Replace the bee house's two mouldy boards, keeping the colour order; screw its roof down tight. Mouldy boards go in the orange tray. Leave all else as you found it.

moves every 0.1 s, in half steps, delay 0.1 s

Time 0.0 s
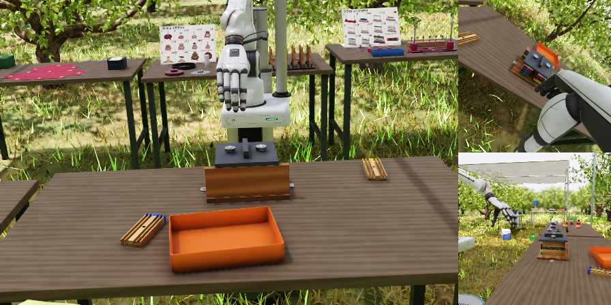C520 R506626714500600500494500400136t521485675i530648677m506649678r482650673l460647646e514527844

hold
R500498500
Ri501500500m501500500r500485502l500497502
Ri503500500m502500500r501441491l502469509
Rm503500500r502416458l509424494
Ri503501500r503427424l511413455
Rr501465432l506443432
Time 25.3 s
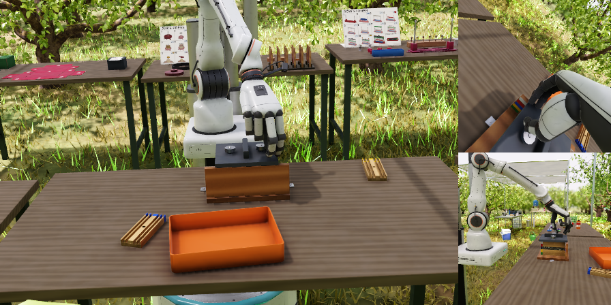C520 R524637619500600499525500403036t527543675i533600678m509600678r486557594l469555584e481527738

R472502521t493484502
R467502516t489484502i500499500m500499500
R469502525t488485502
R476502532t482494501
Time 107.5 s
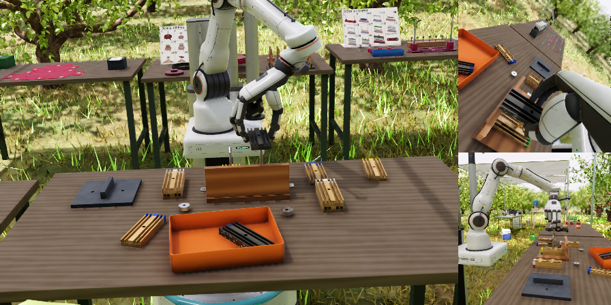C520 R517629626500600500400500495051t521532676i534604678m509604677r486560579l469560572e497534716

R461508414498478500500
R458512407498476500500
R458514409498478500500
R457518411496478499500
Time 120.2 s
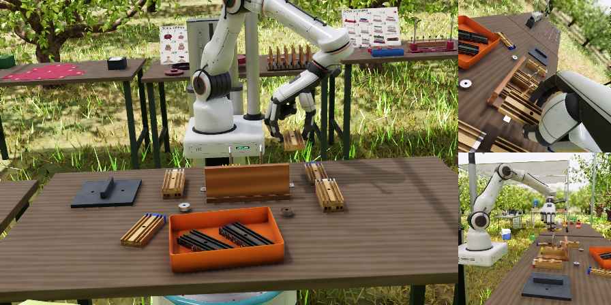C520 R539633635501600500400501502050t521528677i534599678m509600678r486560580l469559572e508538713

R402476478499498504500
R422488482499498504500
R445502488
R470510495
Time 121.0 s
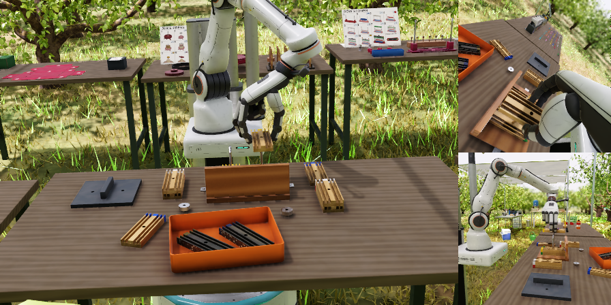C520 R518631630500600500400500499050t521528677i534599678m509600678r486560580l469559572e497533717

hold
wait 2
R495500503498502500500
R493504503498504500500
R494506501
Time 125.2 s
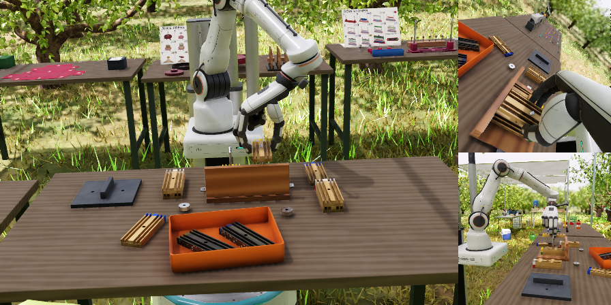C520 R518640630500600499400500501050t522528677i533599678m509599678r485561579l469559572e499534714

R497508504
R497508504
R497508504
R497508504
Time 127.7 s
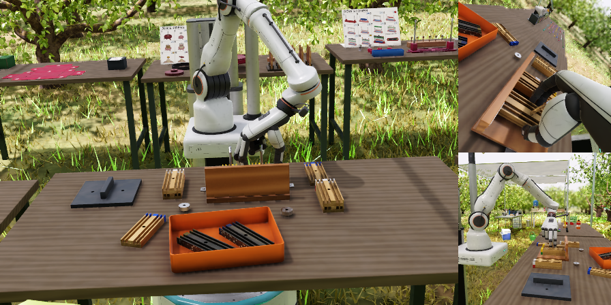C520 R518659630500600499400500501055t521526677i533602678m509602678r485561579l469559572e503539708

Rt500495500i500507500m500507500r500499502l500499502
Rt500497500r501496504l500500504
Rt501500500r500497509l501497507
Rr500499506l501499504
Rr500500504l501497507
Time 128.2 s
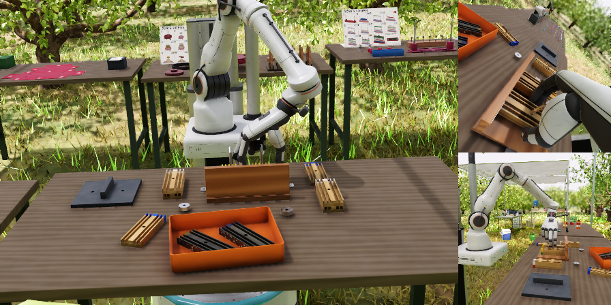C520 R518659630500600499400500501065t521522677i533608678m509608678r486557584l469558576e503539708

R498488502t500501500m500501499r500500503l501498505
R498472502r500500503
R498454502r500500503l501500502
R498444502r500500503
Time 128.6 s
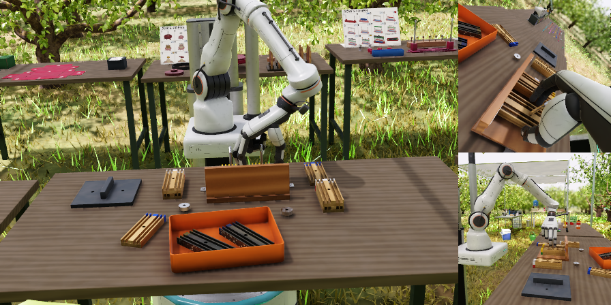C520 R518657630500600499400500501064t521524677i533608678m509609678r486557589l469555583e503538709

R498442502r500500503l500500501
R498442502l500500501
R498452502
R499466504t500498500i500502500m500501501r500500501
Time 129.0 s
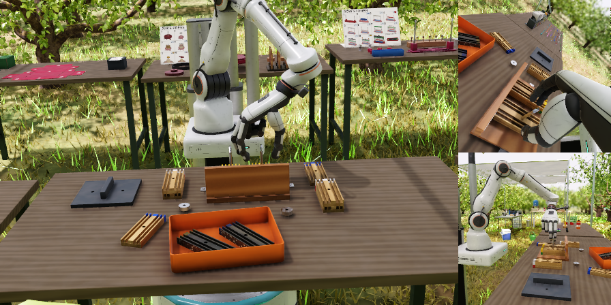C520 R518644630500600499400500501064t521524677i533608678m509609677r486557593l469555585e500535713

R505486519502500500500t500497500i500504500m500503501
R513496539t500497500
R532510561
R552520574
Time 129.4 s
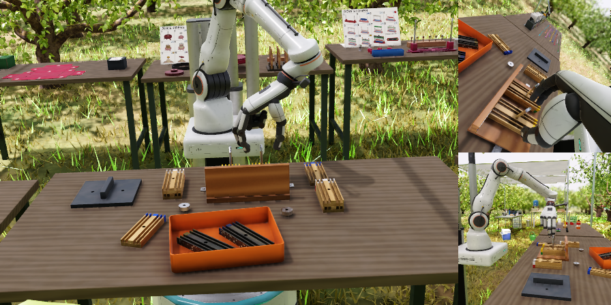C520 R520639634500600500400500501069t521522677i533612678m509612678r486557594l469555585e499534717

R571530570500498500500
R583534556
R593538537
R598540522
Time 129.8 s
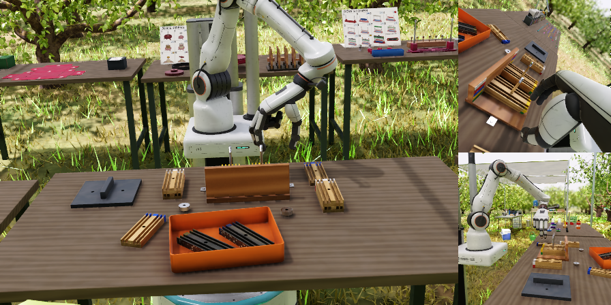C520 R535646648499600499400499500070t521521677i533612678m509612678r486557594l469555585e504534720

R595540503
R591540490503498496500
R568532484
R541522485
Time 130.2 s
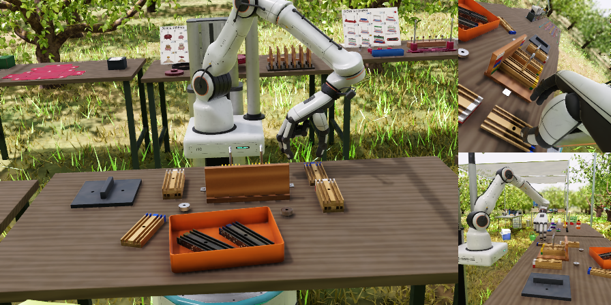C520 R553653650498600499400498500070t521521677i533612678m509612678r486557594l469555585e518543713

R518510491
hold
R498498500
hold
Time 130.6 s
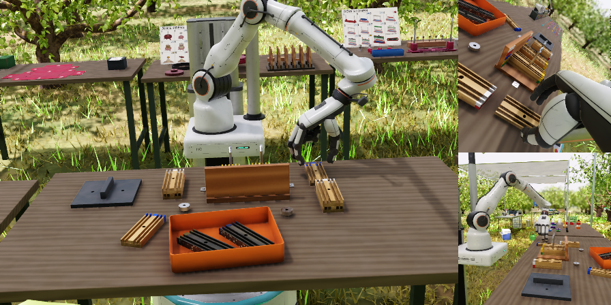C520 R562658648499600500400499499070t521521677i533612678m509612678r486557594l469555585e523547710

hold
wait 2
R500500500
hold
hold
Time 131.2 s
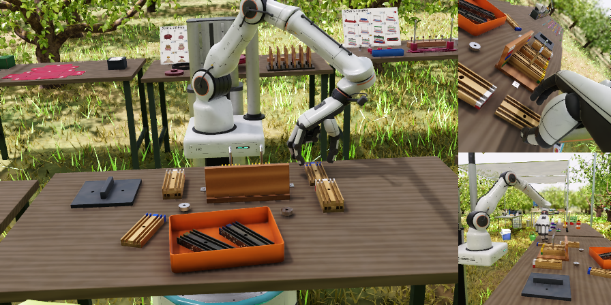C520 R562658648500600500400500499070t521521677i533612678m509612678r486557594l469555585e522546710

hold
R500510502t500502500m500499500
R500524502t500507500i500497500m500497499r500500499l501500499
R500534502t500502500i500498500m500498500r499500500l501500500
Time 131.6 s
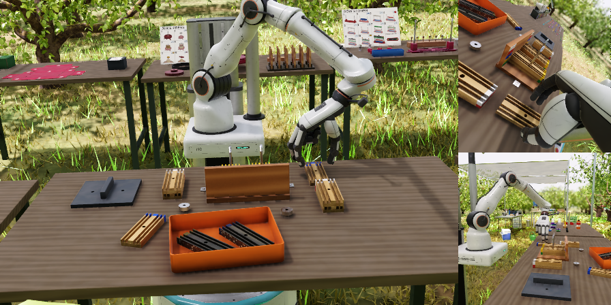C520 R562660648500600500400500499069t521522677i533612678m509612678r486557594l469555585e523547710

R498534502t500505500i500497500m500497500r500500499l500500499
R498526502t500498500i500499500m499500500r500500501l500500501
R498516502t500502500i500497500m500497500l501500500
R498506502t500504500i500495500m500495500l501500500
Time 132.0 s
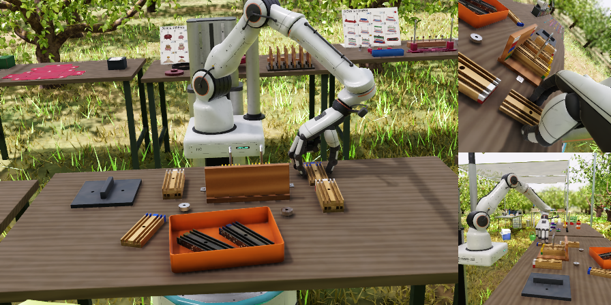C520 R562667648500600500400500499063t521526677i533609678m509609678r486557594l470555585e525549708

Rt500504500i500495500
Rt500504500i500495500m500495500
R500498500t500504500i500495500m500495500
Rt500499500i500494500m500499500
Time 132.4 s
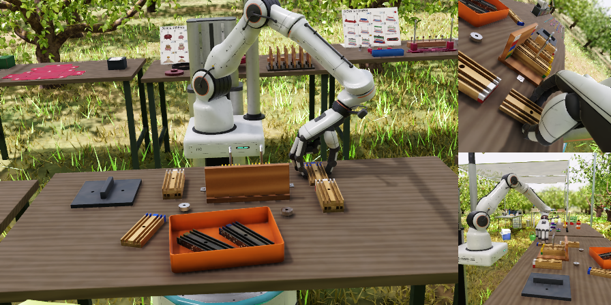C520 R562667648500600500400500499054t521529677i533604678m509604678r486557594l470555585e525550708

Rt500507499i500497499m500497499r500500498l500500499
Rt501517497i499494499m500493498r500500496l500500496
Rt502525495i499491498m499490497r500500496l501500496
R498496502t502523495i499490498r500500496l501501496
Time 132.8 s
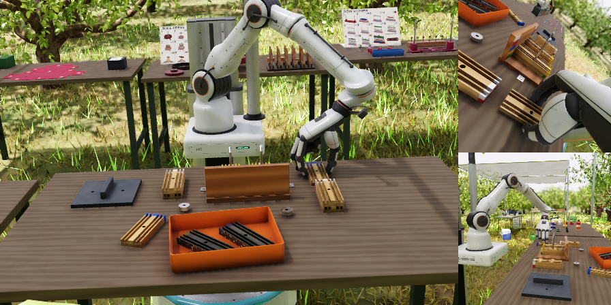C520 R562667648500600500400500499052t521530677i533603678m509603678r486557591l470555582e526550708

R498486502t502523495i499488498m499488497r500500496l501501496
R498476502r500500496
R498472502r500501496l500501497
R494470501r500501496l500501497
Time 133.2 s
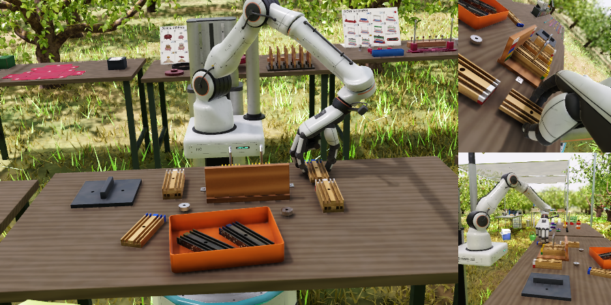C520 R562664648500600500400500499051t522531677i533602678m509602678r486557587l470556578e525549709

R485452495
R473430491r500501496l500501497
R456416484
R439416477
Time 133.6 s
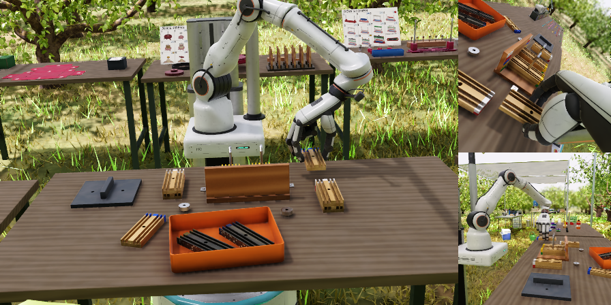C520 R558652646500600500400500499051t522531677i533602678m509602678r486558582l469558574e520545711

R426422470t501523495r499502498l500501498
R421430467
R415438466
R409446463r500502499
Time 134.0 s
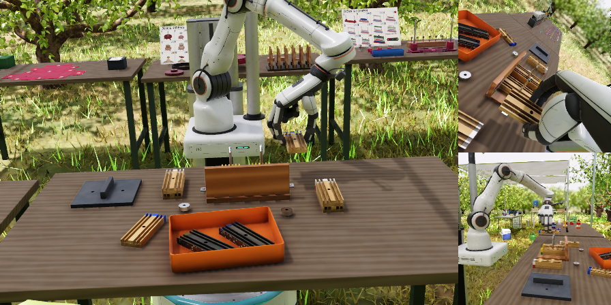C520 R542636640501600500400501499051t521531677i533602678m509602678r486560580l469559572e509537715

R409458463
R409470463
R426492470
R450512483
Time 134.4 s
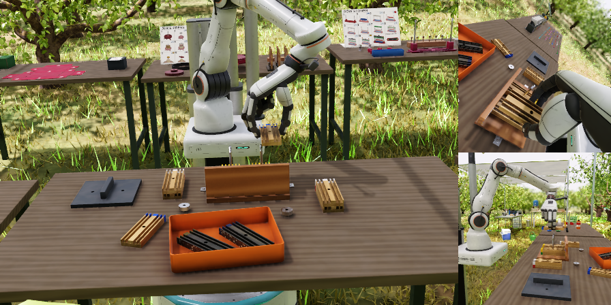C520 R523628631501600501400501499050t521531677i533602678m509602678r486561579l469559572e499533717

R477516492
R492512499
R498506502
R498502502
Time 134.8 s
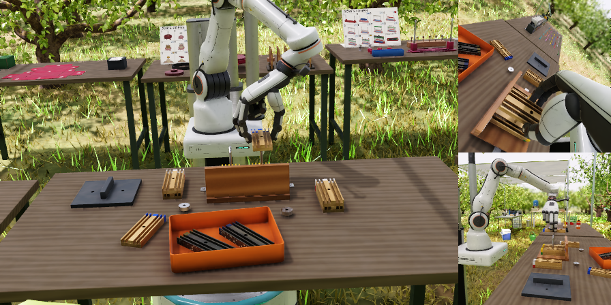C520 R519631630500600501400500499050t521531677i533602678m509602678r486561579l469559572e497533717

hold
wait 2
R497502504
R495506503
R495508503
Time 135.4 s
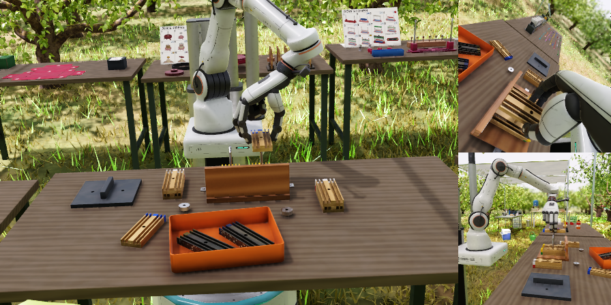C520 R519632630500600500400500499050t521531677i533602678m509602678r486561579l469559572e498533716

R498508502
R498508502
R498510502
R498510502
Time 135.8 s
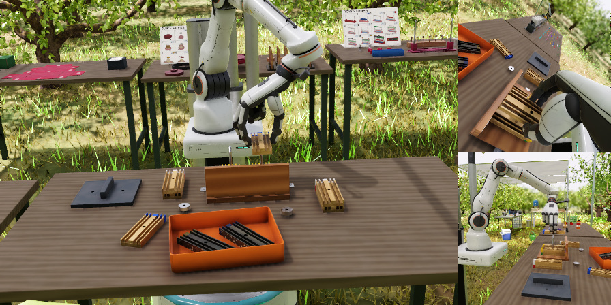C520 R519634630500600500400500499050t521531677i533602678m509602678r486561579l469559572e498534716

R498508502
R498508502
R498510502
R498510502
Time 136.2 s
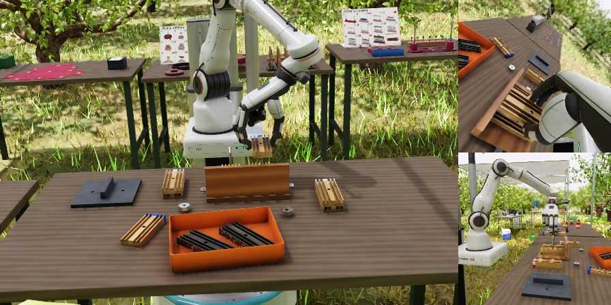C520 R518636630500600500400500499050t521531677i533602678m509602678r486561579l469559572e498534715

R497508504
R497508504
R499508504
R499508504
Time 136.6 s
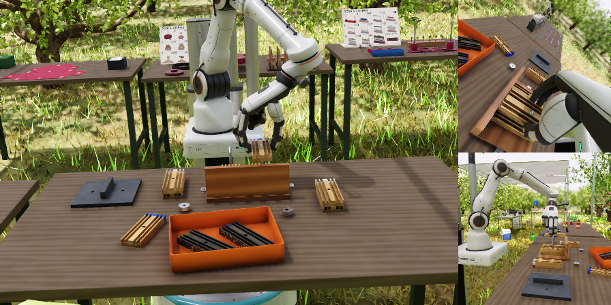C520 R518639630500600500400500499050t521531677i533602678m509602678r486561579l469559572e499534715

R497508504
R498510502
R498510502
R497510504
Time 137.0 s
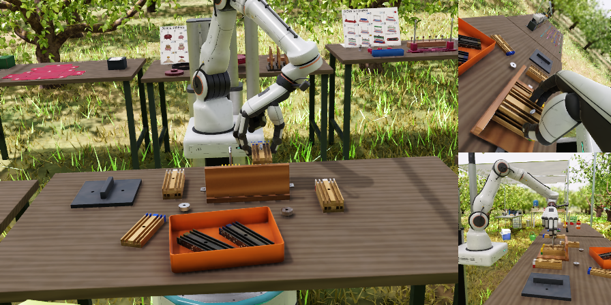C520 R519641630500600500400500499051t521531677i533602678m509602678r486561579l469559572e499535714

R497506504
R498504502
hold
hold
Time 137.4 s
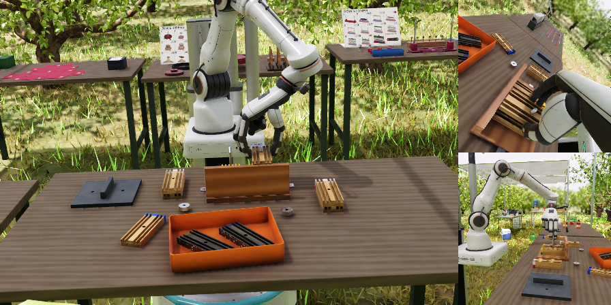C520 R519643630500600500400500499051t521531677i533602678m509602678r486561579l469559572e500535713

hold
hold
R498508502
R498520502
R498530502
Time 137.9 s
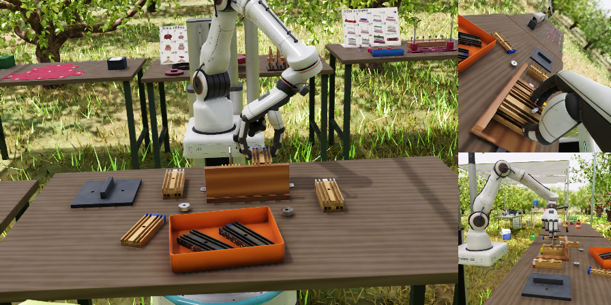C520 R518645630500600500400500499051t521531677i533602678m509602678r486561579l469559572e500535713

R498532502
R498530502
R498524502
R500514502
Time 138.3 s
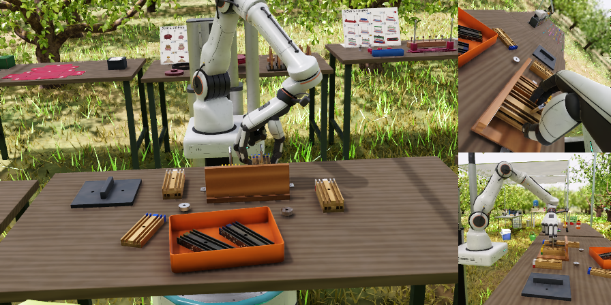C520 R518652630500600500400500499051t521531677i533602678m509602678r486561579l469559572e502537710

R498508502t501517497i499491498m500491498
R498504502t500506499i500497499m500497499
R498502502t500499500i500501500m500501500
Rt500499500
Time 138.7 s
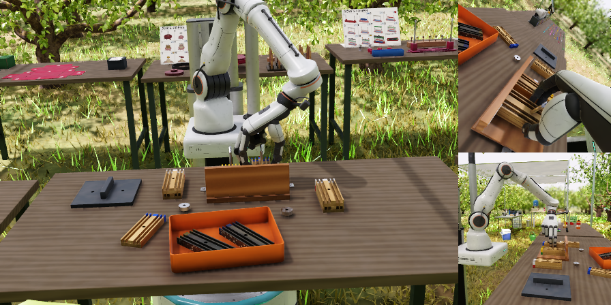C520 R518654630500600500400500499051t521530677i533602678m509603678r486561579l469559572e502537709

Rt500499500i500502500m500502500
Rt500498500i500503500m500502500
Rt500495500i500506500m500506500r500499502l500499502
Rt500493500i500507500m500507500
Rt500495500i500505500r500497508l501497508
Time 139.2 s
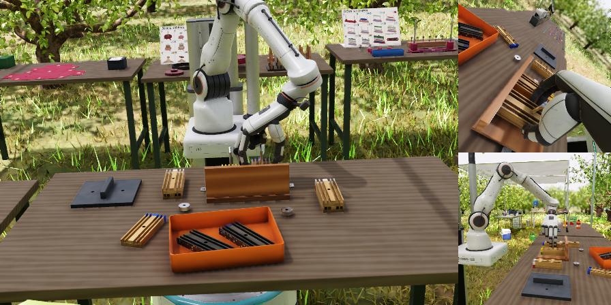C520 R519654630500600500400500499059t521527677i533607678m509606678r486561580l469559572e502537709

Rm500502500r500498506l501498505
Rr500496506l501498508
R498486502r500497505l501499506
R498472502r500498504
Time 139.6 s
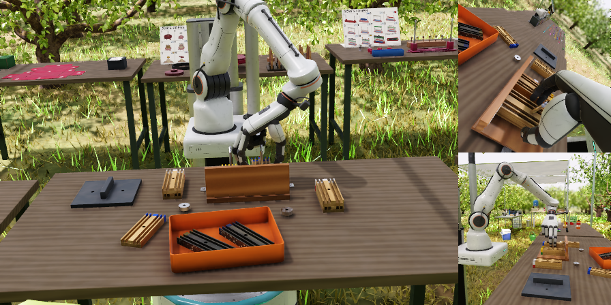C520 R519654630500600500400500499068t521522677i534611678m509611678r486558587l469556579e502537709

R498458502r500500503
R498450502r500501502
R498448502r500501502
R498452502
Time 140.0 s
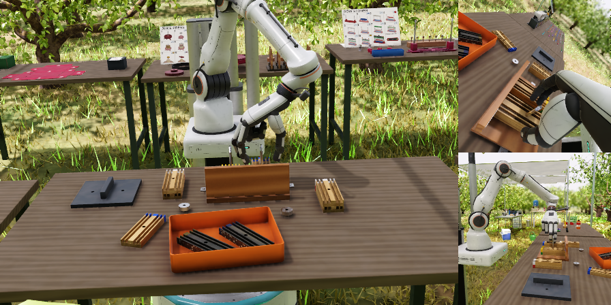C520 R519646630500600500400500499069t521522677i534611678m509611678r486556592l470555584e500536712

R498462500r500501502
R496472499
R485464491500504500500
R471450481500506500500
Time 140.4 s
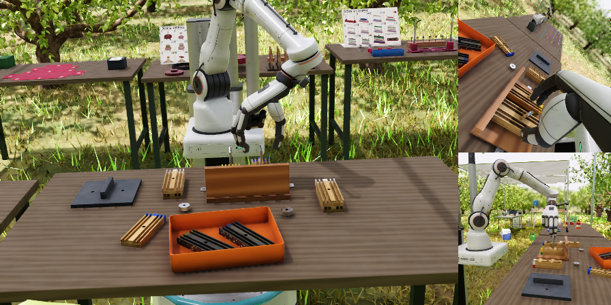C520 R518638630500600500400500499069t521522677i534611678m509611678r486557594l470555584e498534715

R450452464500506500500
R430462447500508500500
R422480437500508500500
R418494434500508502500
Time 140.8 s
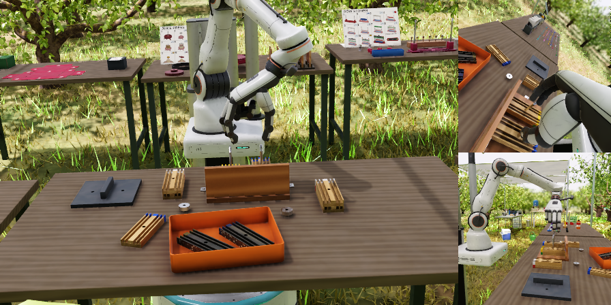C520 R508628622500600500400500504069t521522677i533611678m509611678r486557594l470555584e495534713

R416502436498508502500
R416508436498508502500
R416514436498508502500
R418520436498508502500
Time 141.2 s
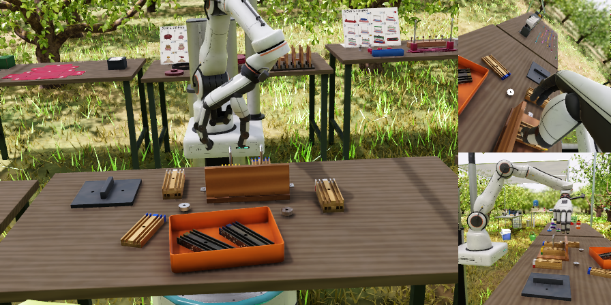C520 R491628607500600501401500511069t521522677i534611678m509611678r486557594l470555584e492538703

R418524436498508502500
R420526437498508502500
R422528439498508502500
R420532439498506502500
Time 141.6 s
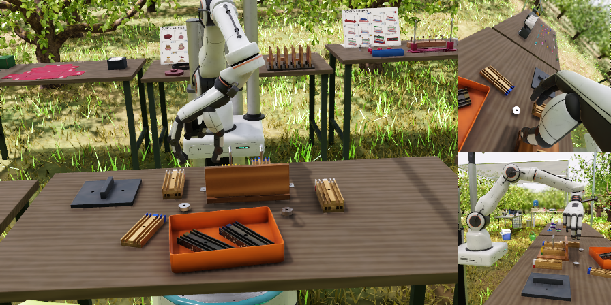C520 R473633593500600501401500517069t521522677i534611678m509611678r486557594l470555584e488546691

R424536439496506499500
R424538439496508499500
R426542440498508502500
R427548442498508502500
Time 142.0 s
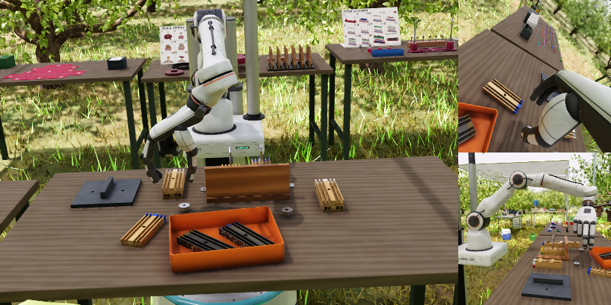C520 R456641579501600501403501523069t521522677i534611678m509611678r486557594l470555584e483558678

R434554447498508502500
R443556455498506502500
R463548469496504501500
R480536484
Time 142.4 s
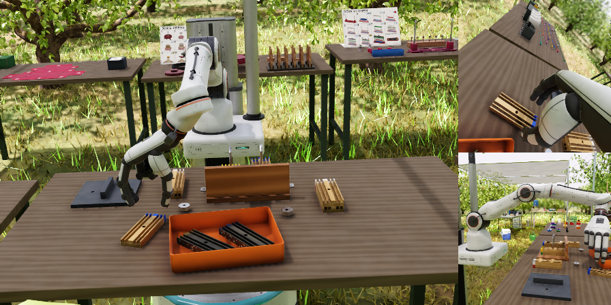C520 R442652567500600502404500528069t521522677i534611678m509611678r486557594l470555584e477577665

R493518495498502502500
R500506500
R502500500
hold
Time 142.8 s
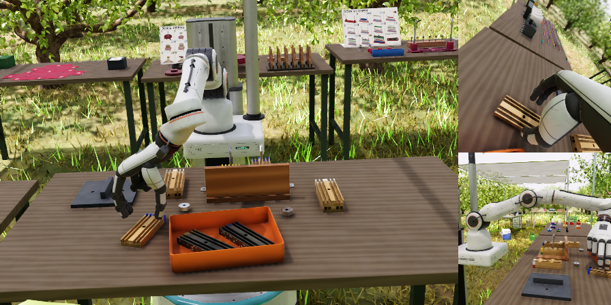C520 R439658565500600501405500530069t521522677i534611678m509611678r486557594l470555584e475582663

Rt500502500i500498500m500498500
R502506500t500504500m500498500r499500499
R502516500t500501500r499500500
R502520500
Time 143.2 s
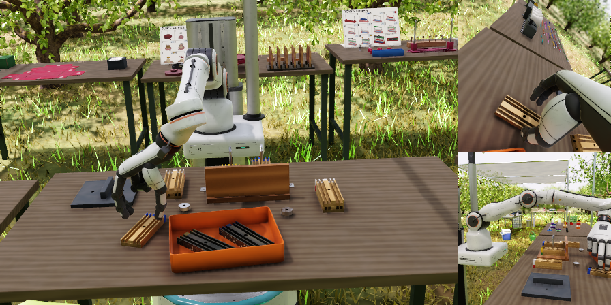C520 R439658565500600500405500530066t521523677i533610678m509610678r486557594l470555584e476583662

R502516500t500499500
R502518500
R500524500
R500524502
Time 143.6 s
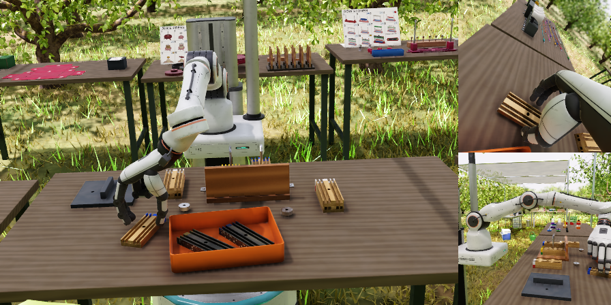C520 R440663564500600500405500530065t521523677i533610678m509609678r486557594l470555584e476585662

R500516502t500502500i500498500m500498500
R500506502t500505500i500495500m500494500
R500502502i500494500
Rt500505500i500494500m500494500
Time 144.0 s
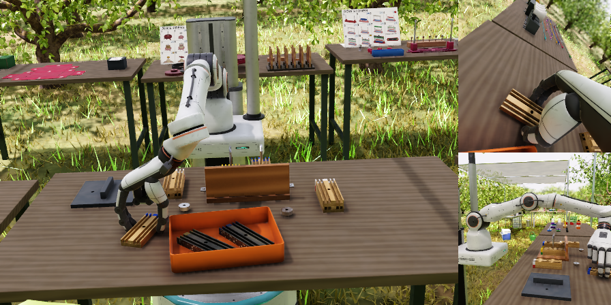C520 R440667564500600500405500530062t521525677i533608678m509607678r486557594l470555584e476586661

Rt500504500i500494500m500500499
Rt500499500i500494500
Rt500506499i500497499m500496499r500500499
Rt501515497i499494498m500491498r500500496l501501497
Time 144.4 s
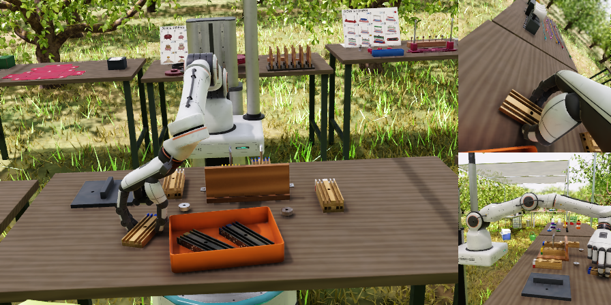C520 R440667564500600500405500530054t521528677i534602679m509604678r486557594l470555584e476586661

Rt502525495i499491497m500488497l501501496
R499498504i499490498r500500496
Ri499489498m500489497r500500496l501501496
Rr500501496
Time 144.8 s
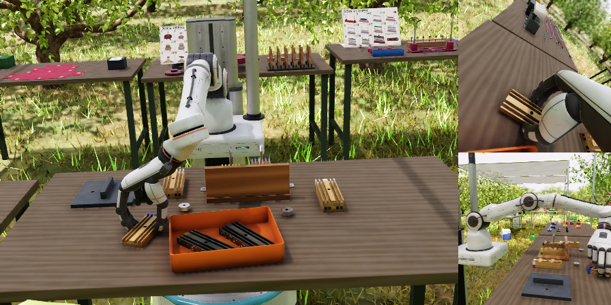C520 R440667564500600500405500530051t521530676i534601678m509602677r486557590l470556581e476586661

Rr500501496l501501497
Rr500501496l500501497
hold
R499494504r500501496l500501497
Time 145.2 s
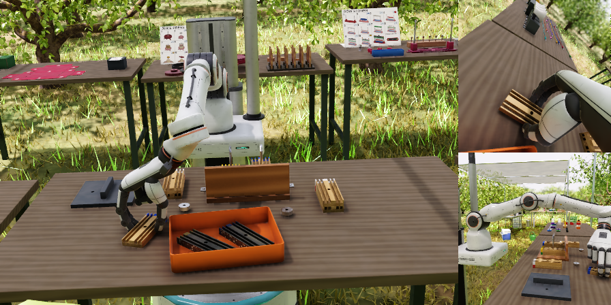C520 R440667564500600500405500530051t521529676i534601678m509601677r486558585l470558577e476586661

R499482504
R502474502r500501497l500501497
R503476505
R508474512500498500500r499502498
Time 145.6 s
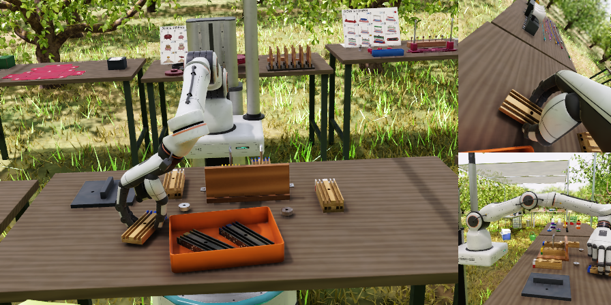C520 R440664565500600500405500530051t521529676i534601678m509601677r486558582l469559574e476585662

R521462530500494500500
R538450548500492500500
R552444562500492500500
R559444568500492500500
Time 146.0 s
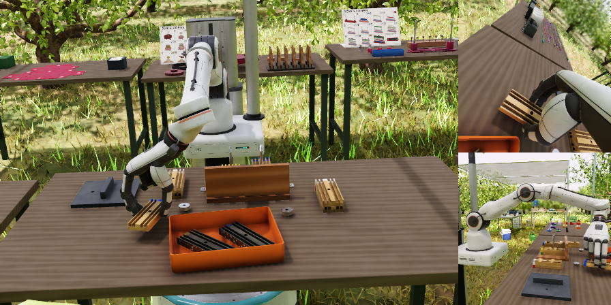C520 R444657570500600500404500526051t521529676i534601678m509601677r486560580l469559572e478571668

R562446572500490500500
R562448574502490500500
R562450574502490498500
R562452574502492498500
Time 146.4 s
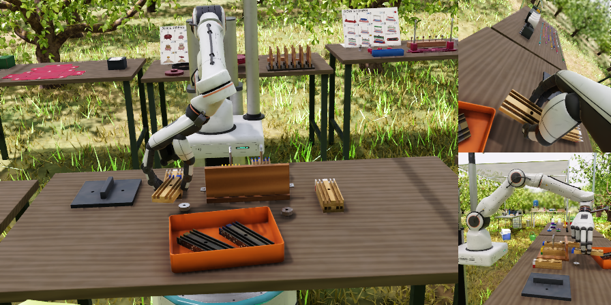C520 R458646585499600499402500519051t521529676i534601678m509601677r485560580l469559572e483551684

R562454574502492500500
R565456577504490501500
R565458577504490499500
R563462577502492498500
